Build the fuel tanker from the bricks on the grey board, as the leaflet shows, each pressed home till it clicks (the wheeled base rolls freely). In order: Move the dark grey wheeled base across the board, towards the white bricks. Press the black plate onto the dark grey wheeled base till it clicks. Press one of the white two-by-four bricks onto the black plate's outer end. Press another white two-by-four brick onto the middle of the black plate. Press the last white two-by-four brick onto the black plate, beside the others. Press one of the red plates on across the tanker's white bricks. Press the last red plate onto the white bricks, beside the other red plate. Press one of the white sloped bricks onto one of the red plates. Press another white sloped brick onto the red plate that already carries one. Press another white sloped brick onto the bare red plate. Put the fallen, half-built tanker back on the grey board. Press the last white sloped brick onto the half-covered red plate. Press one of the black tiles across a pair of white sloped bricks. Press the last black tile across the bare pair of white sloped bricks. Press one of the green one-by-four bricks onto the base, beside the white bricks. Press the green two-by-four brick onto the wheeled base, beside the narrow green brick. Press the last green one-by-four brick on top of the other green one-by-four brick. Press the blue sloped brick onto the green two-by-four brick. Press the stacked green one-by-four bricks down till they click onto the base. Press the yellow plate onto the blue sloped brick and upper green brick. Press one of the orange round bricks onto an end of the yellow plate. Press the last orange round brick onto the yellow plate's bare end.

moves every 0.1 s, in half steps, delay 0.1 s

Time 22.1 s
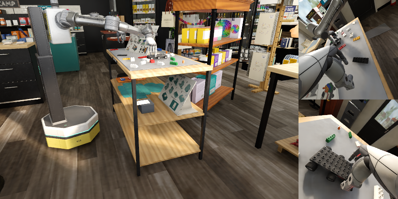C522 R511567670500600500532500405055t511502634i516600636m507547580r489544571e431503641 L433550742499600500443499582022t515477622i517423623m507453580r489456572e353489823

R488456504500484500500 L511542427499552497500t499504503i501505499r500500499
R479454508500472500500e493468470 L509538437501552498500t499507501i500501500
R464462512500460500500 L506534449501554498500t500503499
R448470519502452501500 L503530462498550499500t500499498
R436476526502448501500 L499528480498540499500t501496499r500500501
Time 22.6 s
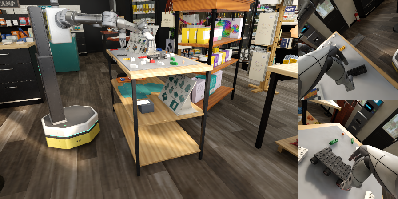C522 R506558672501600500553500415055t511502634i516600636m507547580r489544571e429496632 L436562725500600500489500599024t515479623i517425624m507453580r489456571e365500802

R430474529500448500500 L497520493500528500500i500501500
R423472531499448502500 L496508500501514498500t501491498i502509497m500500498r500500499
R420474532501448503500 Lt500499500i500501500m499500500r500501500
R420474532501448503500 Lt500499500r500501500
R425474528501450503500 L497498501t500501501i499495502m500500501r500500501
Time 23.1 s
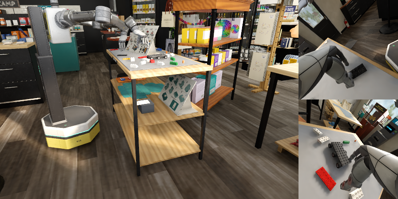C522 R487551680501600500587499450055t511502634i516600636m507547580r489544571e421488616 L436565723500600500507500600016t516473622i518429623m507453579r489457571e367505793

R433476526502450501500
R439480525502448501500 Li500499500
R447482520502448501500
R453484518501448503500
R460486515501448503500
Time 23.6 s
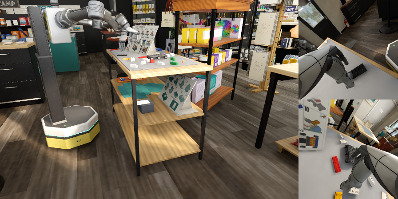C522 R471546686501600500600499495055t511502634i516600636m507547580r489544571e412481605 L436566723500600500507500600018t516473622i518425624m507453580r489457572e367505793

R468488513502452501500
R475490510502460501500
R481492507502472501500
hold
R496498502
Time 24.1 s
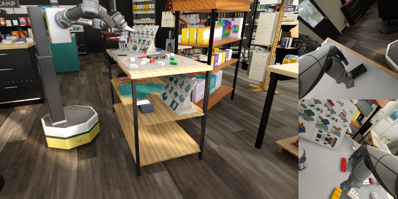C522 R464544689500600500596500529055t511502634i516600636m507547580r489544571e406476599 L436565723500600500506500600018t516473622i518425624m507453580r489457572e367505793

R499498502500500500500
hold
hold
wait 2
L494496501
hold
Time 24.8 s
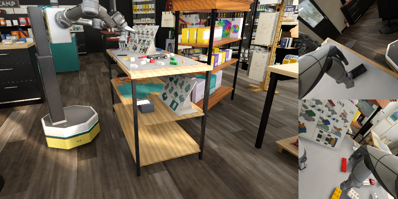C522 R464544689500600500595500531055t511502634i516600636m507547580r489544571e406475599 L436565723500600500506500600018t516473622i518425624m507453580r489457572e367505793

L496496502
hold
hold
L496508500
L496520500
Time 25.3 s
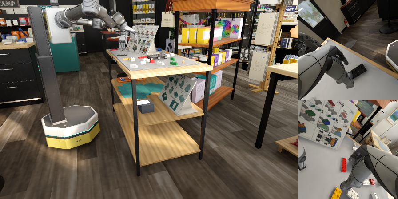C522 R464544689500600500595500531055t511502634i516600636m507547580r489544571e406475599 L436565723500600500506500600018t516473622i518425624m507453580r489457572e367505793

L497528501
L497530501500502500500
L497526501
L497520501t500498500i500502500
L496512502t501495500i501505500
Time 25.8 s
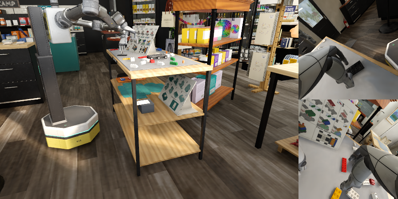C522 R464544689500600500595500531055t511502634i516600636m507547580r489544571e406475599 L436573723500600500507500600018t516473622i518425624m507453580r489457572e367509791

L496504502t501495500
Lt501495500i501505500
Lt501495500i500505500
Lt501495500i500505500
Lt501495500i500505500
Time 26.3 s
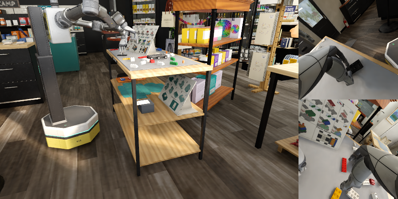C522 R464544689500600500595500531055t511502634i516600636m507547580r489544571e406475599 L436574723500600500507500600008t517467622i519432624m507453580r489457572e367510791

Lt500498500i500505500
Lt500497499i500503499r500500499
Lt500494498i501506497m500500497r500500497
L497490501t501496498i501503497
L497480501m500500496r500500497
L496468500m500500497r500500497e508478498
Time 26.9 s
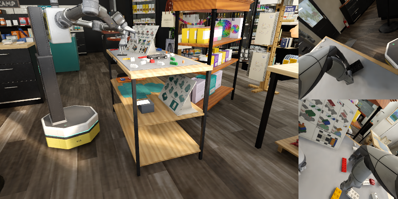C522 R464544689500600500595500531055t511502634i516600636m507547580r489544571e406475599 L436573723500600500507500600005t517465622i518434624m507453577r489457569e367510791

Re502496504 L496460500m500500497r500500497
L497456501
L496458502t500497499m500500498r500499498
L497466501
L497472501
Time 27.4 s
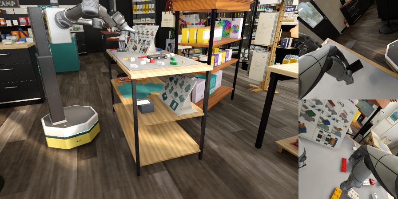C522 R464544689500600500595500531055t511502634i516600636m507547580r489544571e406475599 L436563723500600500507500600005t517465622i519434623m507453573r489456565e367504793

hold
hold
hold
B500498500
L496496500 B501494498
B503487496
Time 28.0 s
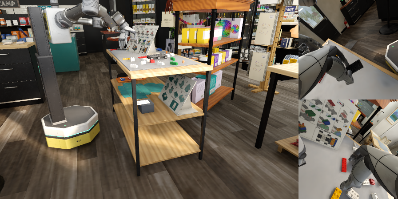C522 R464544689500600500595500531055t511502634i516600636m507547580r489544571e406475599 L436561723500600500507500600005t517465622i519434623m507453573r489456565e367502793

B505479493
B506472491
B507466490
B508460488
B508455486
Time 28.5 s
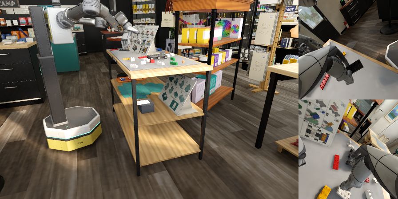C522 R473544675500600500596500528055t511502634i516600636m507547580r489544571e411475587 L446561710500600500510500600005t517465622i519434623m507453573r489456565e379502782

B509450484
L497498501 B510446483
B511443482
B512440481
B512438481
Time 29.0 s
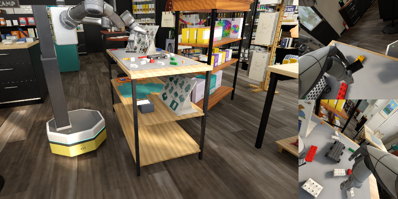C522 R489544644500600500598500522055t511502634i516600636m507547580r489544571e423475560 L464561680500600500516500599005t517465622i519434623m507453573r489456565e402502756

B512438481
B512438481
B511438481
B511440481
B511443482
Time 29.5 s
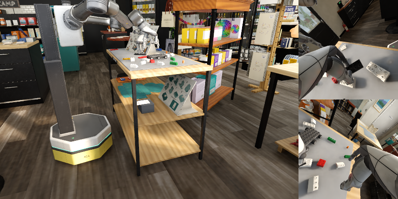C522 R507544604500600500599500515055t511502634i516600636m507547580r489544571e435475525 L485561642500600500523500597005t517465622i519434623m507453573r489456565e428502723

B511446483
B510450484
B509454486
B508460488
B506466489
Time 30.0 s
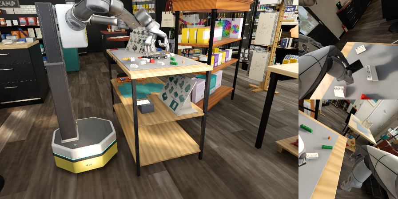C522 R520544570500600500600500509055t511502634i516600636m507547580r489544571e444475495 L501561609500600500529500596005t517465622i519434623m507453573r489456565e449502693

B505472491
B504479494
B503486496
hold
hold
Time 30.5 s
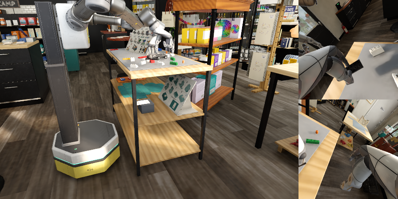C522 R526544553500600500600500506055t511502634i516600636m507547580r489544571e447475481 L507561593500600500532500595005t517465622i519434623m507453573r489456565e458502678

hold
hold
hold
L498500512500494500500
R497498501 L499498529500490500500
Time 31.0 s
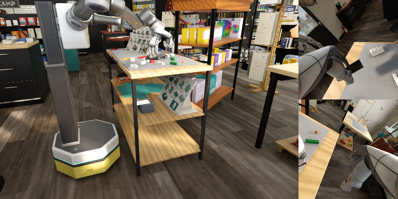C522 R526543553500600500600500506055t511502634i516600636m507547580r489544571e447475480 L507561593500600500532500595005t517465622i519434623m507453573r489456565e458502678

L498496550500484500500
L498496563500480500500
L500498576500478500500t500496499i500504499
L502498589500478500500t500495499m500499499r500499499e481496582
L503498604500478500500t501494498i501505498m500499498r500499498e474494591
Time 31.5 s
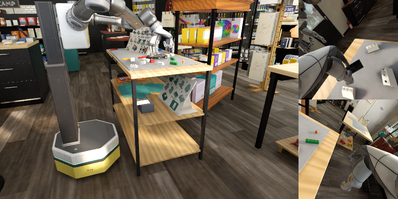C522 R526543553500600500600500506055t511502634i516600636m507547580r489544571e447475480 L508560604500600500519500598005t517465622i519434623m507453573r489456565e456502694

L503498617500478500500i501506498m500500497r500499497e470496591
L504498623500478500500t500493497i501507497m500500497e464498589
L504498623500478500500t500492498i501508497r500499498e459494586
L504498623500478500500t501492498m500499498
L503498619499478502500t500492498r500499499
